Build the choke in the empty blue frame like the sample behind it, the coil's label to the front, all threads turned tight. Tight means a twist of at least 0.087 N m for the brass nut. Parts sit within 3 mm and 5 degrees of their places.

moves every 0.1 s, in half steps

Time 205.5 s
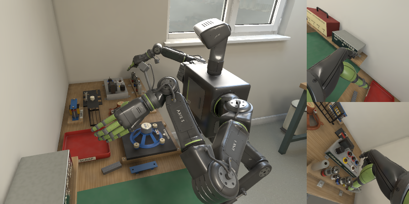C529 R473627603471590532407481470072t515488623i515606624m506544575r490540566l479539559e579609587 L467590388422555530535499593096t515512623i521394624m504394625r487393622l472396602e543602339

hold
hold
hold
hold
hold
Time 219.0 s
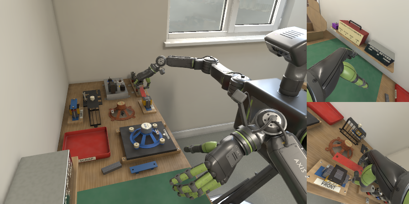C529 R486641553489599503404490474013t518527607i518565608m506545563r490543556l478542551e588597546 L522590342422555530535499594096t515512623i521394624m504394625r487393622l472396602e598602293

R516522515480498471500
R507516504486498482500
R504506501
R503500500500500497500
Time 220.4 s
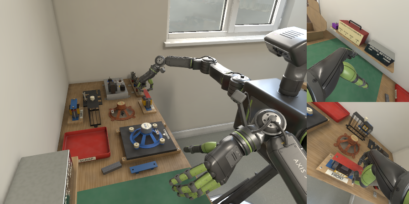C529 R491646553500600498404500472013t518527607i518565608m506545563r490543556l478542551e586597546 L522591342422555530535499594096t515512623i521394624m504394625r487393622l472396602e598602293

R503504497
R501504499
R501506499499500499500
R501506499497500500500
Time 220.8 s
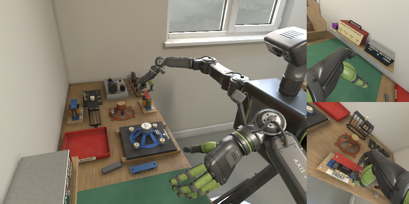C529 R491647553501600498404500472013t518527607i518565608m506545563r490543556l478542551e586597546 L522591342422555530535499594096t515512623i521394624m504394625r487393622l472396602e598602293

R501504499
hold
hold
hold
R501502499
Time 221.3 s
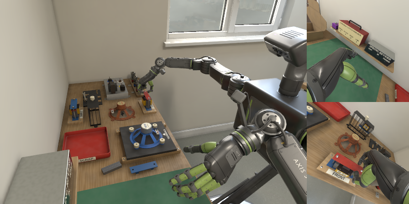C529 R491649553500600497404499472013t518527607i518565608m506545563r490543556l478542551e586597546 L522591342422555530535499594096t515512623i521394624m504394625r487393622l472396602e598602293

R501508499499500499500
R501514499
R501516499
R501512499
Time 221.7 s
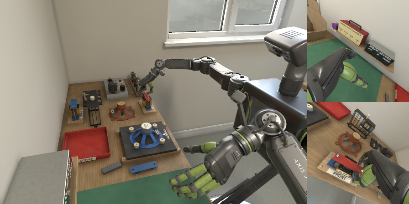C529 R491652553501600496404500472013t518527607i518565608m506545563r490543556l478542551e585597546 L522591342422555530535499594096t515512623i521394624m504394625r487393622l472396602e598602293

R501508499497500500500
R501504499
R501500499500500500500
hold
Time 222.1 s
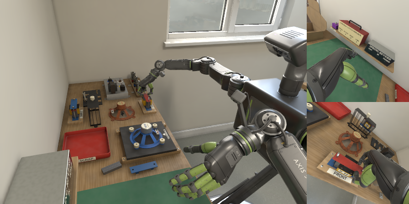C529 R491653553501600495404500472013t518527607i518565608m506545562r490543556l478542551e585597546 L522591342422555530535499594096t515512623i521394624m504394625r487393622l472396602e598602293

hold
Rt500505498i500495498
Rt499500500i500499500
Rt500498500i500502500
Rt500495501i500505500
Rt500494500i500507500m500500502r500499502l500499501
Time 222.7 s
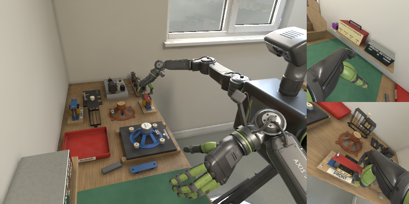C529 R491653553501600495404500472015t517526607i518566608m506545562r490543556l478542551e585597546 L522591342422555530535499594096t515512623i521394624m504394625r487393622l472396602e598602293

Rt499497499i499505499m500499508r500500504l501497503
Rm500499507r500499504l500499504
Ri499500500m500499512r500497504l501499503
R501496501m499500510r500497504l501499505
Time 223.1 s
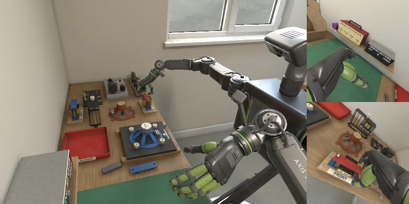C529 R491653553501600495404500472021t517522607i517572607m507543568r490541561l478540554e585597546 L522591342422555530535499594096t515512623i521394624m504394625r487393622l472396602e598602293

R501486501m499501511r500499504
R501472501504500504500m499502508r500501503l500500504
R503456500511500512500r500500502l500500502e531504507
R506452497520502523500m501500500r500500502e550508510 Le499504501
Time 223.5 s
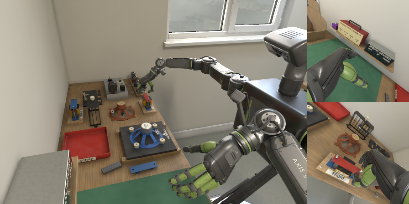C529 R491649553499600498404498472021t517522607i517572608m506544579r490541565l478539559e588597546 L522591342422555530535499594096t515512623i521394624m504394625r487393622l472396602e598602293

R507458493527502533500m500500498
R508466491530500538500m500499498
R508476494529500537500m500499496
R505480494524500530500m500499498
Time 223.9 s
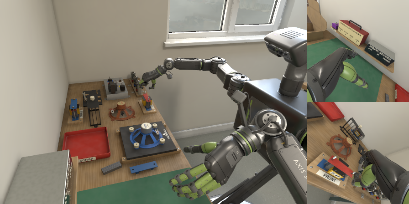C529 R492640553472594520407478470021t517522607i517572608m506543577r490540566l478539559e602598548 L522591342422555530535499594096t515512623i521394624m504394625r487393622l472396602e598603293

R503486494517500520500m500500498
R501490496509500511500
hold
Rm500500499
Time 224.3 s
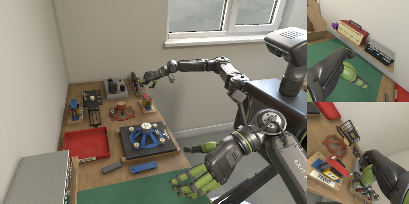C529 R492638553463588528410472468021t517522607i517572608m506543574r490540566l478539559e606597548 L522591342422555530535499594096t515512623i521394624m504394625r487393622l472396602e598603294

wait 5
R499498499
hold
hold
hold
Rt500500501i500501502m500500501
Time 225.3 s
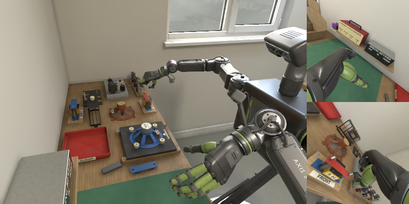C529 R491638553463589528409472468021t517522607i517572608m506543574r490540566l478539559e606597548 L522591342422555530535499594096t515512623i521394624m504394625r487393622l472396602e598603294

Rt501495508i500508510m500501511
Rt502483516i501521516m499513534
Rt500473515i505528513m499544547
Rt500472508i507523505m501558537
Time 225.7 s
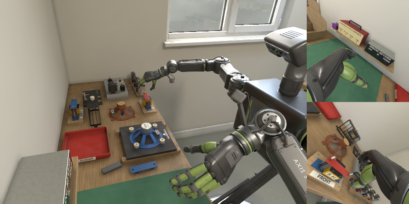C529 R491638553463589528409472468054t518506622i518593624m505557609r490540566l478539559e606597548 L522591342422555530535499594096t515512623i521394624m504394625r487393622l472396602e598603294

Rt498483501m501548516
Rt498493499i503504499m501525501
Rt498497499i501502500m500509499
hold
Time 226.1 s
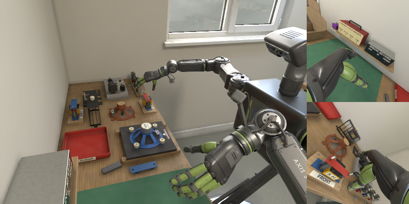C529 R491638553463589528409472468096t516488623i524606624m506606625r490540566l478539559e606597548 L522591342422555530535499594096t515512623i521394624m504394625r487393622l472396602e598603294

hold
hold
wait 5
R501486490496504502500t500504501i500498501m500497500
R497474476492512503500t500517501i500488501m500487500
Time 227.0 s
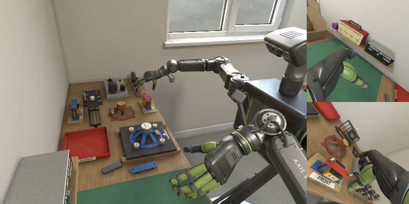C529 R491637552463589527409470471096t515490623i523605625m506604625r490540566l478539559e606597548 L522591342422555530535499594096t515512623i521394624m504394625r487393622l472396602e598603294

R492470447486518504500t500517501
R486472417483522504500t500514500i500489500m500488500e482508499 Le499500501
R481476393482526508500t500513500i500490499m500488500e472514499
R479480381479528511500t500514500i500488500m500488500e456510498
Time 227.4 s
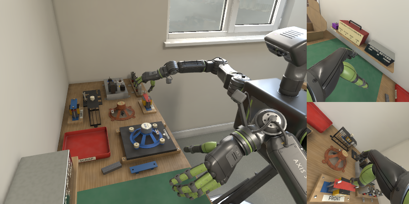C529 R489632536463590522407465488067t515508624i523590625m506589625r490540566l478539560e602599548 L522591342422555530535499594096t515512623i521394624m504394625r487393622l472396602e598603294

R480488376476526511500t500508500i500488500m500488500
R480494376476524511500t500504500i500493500m500494500
R480496374476524511500t500502500i500495500m500495500
R480498376476522511500t500501500i500499500m500499500
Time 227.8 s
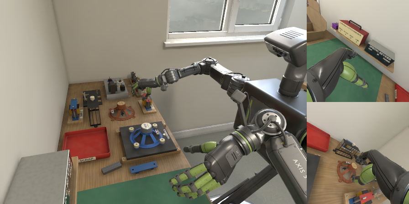C529 R484631509459590514410457512047t515516624i523579625m506579625r490540566l478539560e587598546 L522591342422555530535499594096t515512623i521394624m504394625r487393622l472396602e598603294

R480502376475522510500t501513498i500493499m500493498r500500498l500501498
R480504376475522507500t500505500i500497500m500497500r500500499l501500500
R480506376476522503500t501517497i500491499m500491498r500500498l501500498e382484436
R481508375476522500500t499494501i500501501m500502501r500500501l500500501e383482426
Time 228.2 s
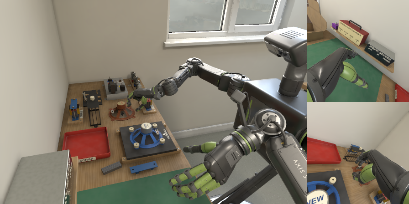C529 R478632478456590503417458537027t516529623i523571625m506571624r490540565l479539558e562595536 L522591342422555530535499594096t515512623i521394624m504394625r487393622l472396602e598603294

R479510378477522498500l500500501e390486413
R480514376479522497500
R480514376478522494500
R480518376480522490500
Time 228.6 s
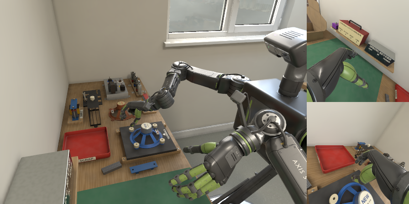C529 R473636451459591495424469557041t515519624i523575626m506576625r490540566l479539560e540594514 L522591342422555530535499594096t515512623i521394624m504394625r487393622l472396602e598603294

R479522378482524487500e430508375
R480526379485526484500e441512366
R479530381486526479500e456518361
R480538385488526478500e472520361
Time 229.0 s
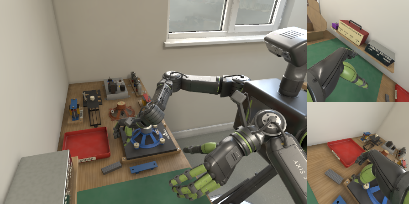C529 R469643424471595492434487574042t515519624i523575626m506576625r490540566l479539560e527597485 L522591342422555530535499594096t515512623i521394624m504394625r487393622l472396602e598603294

R482548400489526479500
R485554421491524481500
R489546455492518488500
R496532483494512495500
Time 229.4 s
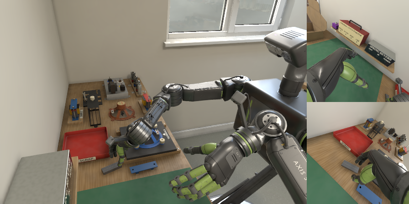C529 R467654409482598490446499584042t515519624i523575626m506576625r490540566l479539560e526603461 L522591341422555530535499594096t515512623i521394624m504394625r487393622l472396602e598603294

R499514499
hold
hold
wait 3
R502498504
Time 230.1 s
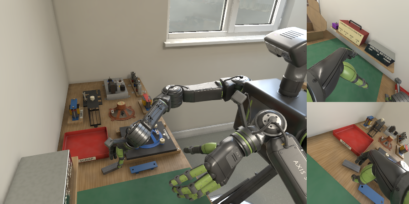C529 R466655409482598489447500584042t515519624i523575626m506576625r490540566l479539560e526604460 L522591342422555530535499594096t515512623i521394624m504394625r487393622l472396602e598603294

R502498507
hold
hold
hold
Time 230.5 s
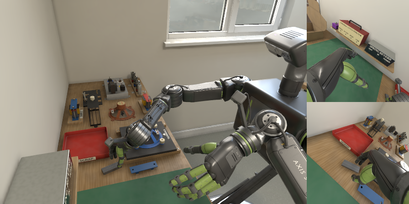C529 R466655410482598489447500585042t515519624i523575626m506576625r490540566l479539560e526604461 L522591342422555530535499594096t515512623i521394624m504394625r487393622l472396602e598603294

R493508505
R483518509
R474534514
R471546517500500500500
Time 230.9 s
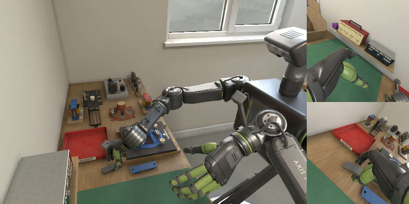C529 R462661412482598489447500585042t515519624i523575626m506576625r490540566l479539560e526607460 L522591342422555530535499594096t515512623i521394624m504394625r487393622l472396602e598603294

R482544511
R493530505500500500500
R500514503
hold
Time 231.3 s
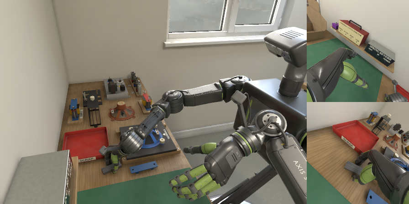C529 R460667412483598489446500584042t515519624i523575626m506575625r490540566l479539560e527610458 L522591342422555530535499594096t515512623i521394624m504394625r487393622l472396602e598603294

hold
Rt500507500i500493499m501495500
Rt500513500i500487499m500489500
Rt500513500i500488500m500489500
Rt500504500i500496500m500490500
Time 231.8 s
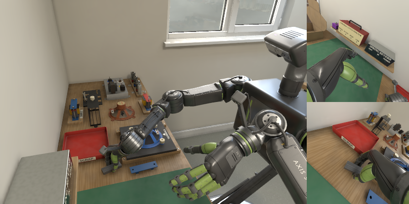C529 R460667413483598489447500585025t515526625i524566626m506567625r490540566l479539560e527610458 L522591342422555530535499594096t515512623i521394624m504394625r487393622l472396602e598603294

Rm500501500
Rt502516495i499493497m500495497r500500499l500500499
Rt503530489i498486496m499489495r500500497l501500497
Rt505538483i497481493m499483492
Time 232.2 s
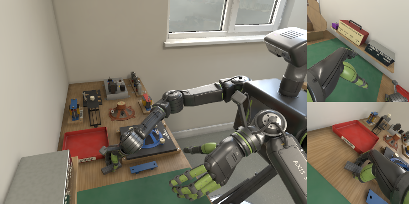C529 R460667412483598489446500584022t515528624i524566625m506566625r490540564l479539558e527610458 L522591342422555530535499594096t515512623i521394624m504394625r487393622l472396602e598603294

Rm499483493r500500497l501501497
Ri498480493r500500497l501500497
Rl500500498
Rr500500497l500500498
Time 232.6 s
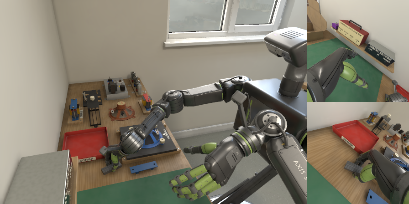C529 R460667412483598489446500584022t515529624i524565625m506566625r490540561l479539555e527610458 L522591342422555530535499594096t515512623i521394624m504394625r487393622l472396602e598603294

hold
R501496501t504534485i497481493r500501497l500501498
R501486501
R501472501499500501500t504532487i497482494m499484494r500501498l500501498e496480502
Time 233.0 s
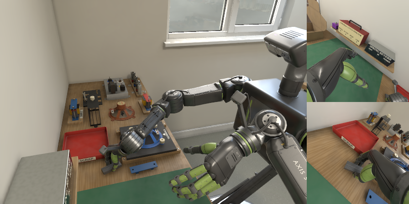C529 R460666412483598489447500585022t514529624i525565625m506566625r490541558l479540552e527610458 L522591342422555530535499594096t515512623i521394624m504394625r487393622l472396602e598603294

R503448503496500507500r500501498
R506428503497500516500l500501499
R507426504494502527500t504531488i497483494m499485493r500501499l500501499
R507438504490502534500
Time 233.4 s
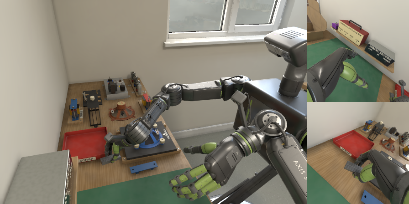C529 R460652413468594486448495585022t514529624i524565625m506566625r490542556l478541551e526604464 L522591342422555530535499594096t515512623i521394624m504394625r487393622l472396602e598603294

R506458503492500530500t504529488r499502499
R504474501495500520500m500486494
R503486503t504530488
R501492501t505533487i497482494m500485494
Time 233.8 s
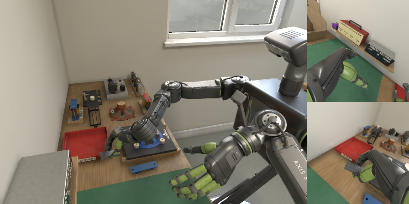C529 R460647413457588483449491585022t514528624i524565625m506566625r490543555l478542551e526603469 L522591342422555530535499594096t515512623i521394624m504394625r487393622l472396602e598603294

Rt505534485i497481493m500484493
R503496500499500501500
Rm499484493
hold
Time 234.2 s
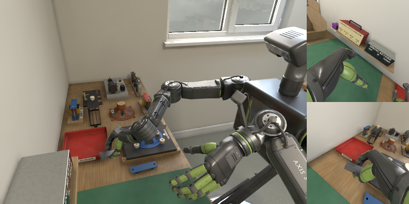C529 R460647412456588483449491585022t514529624i523565625m507566625r490543555l478542551e526603469 L522591342422555530535499594096t515512623i521394624m504394625r487393622l472396602e598603294

R503498506
R505496515501498499500
R507494531503496500500e500490530
R513490557504492498500
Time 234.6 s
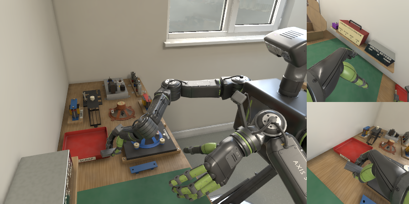C529 R461647415457588483447490584022t514529624i523565625m506566625r490543555l478542551e526602472 L522591342422555530535499594096t515512623i521394624m504394625r487393622l472396602e598603294

R521486581507488498500
R528482603510484498500
R531480615514480499500e531480617
R531478615517480502500e541474616
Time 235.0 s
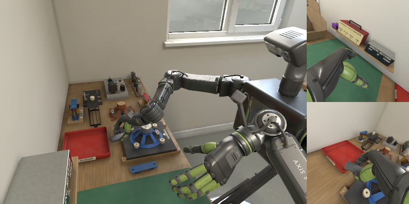C529 R467644440459590486436483575022t514529624i523565625m506566625r490543555l478542551e530599495 L522591342422555530535499594096t515512623i521394624m504394625r487393622l472396602e598603294

R532476613520480505500
R531476612523480505500
R531474612526480504500
R531474612529478504500
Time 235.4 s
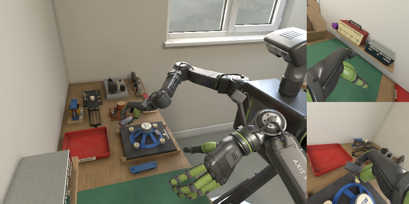C529 R473639465457590495427468560022t514529624i523565625m506566625r490543555l478542551e543596518 L522591342422555530535499594096t515512623i521394624m504394625r487393622l472396602e598603294

R532474613529478504500
R531476612527478503500
R531476612527478500500
R531476612527476497500
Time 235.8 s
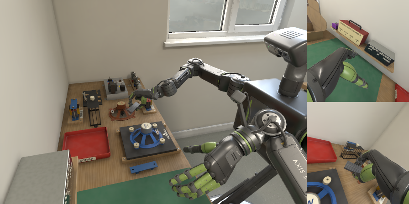C529 R480634490456590507418457538022t515529624i523565625m506566625r490543555l478542551e565596537 L522591342422555530535499594096t515512623i521394624m504394625r487393622l472396602e598603294

R531476612524474495500
R530478613518472489500
R530482616513472482500
R528484612505470477500e589514516
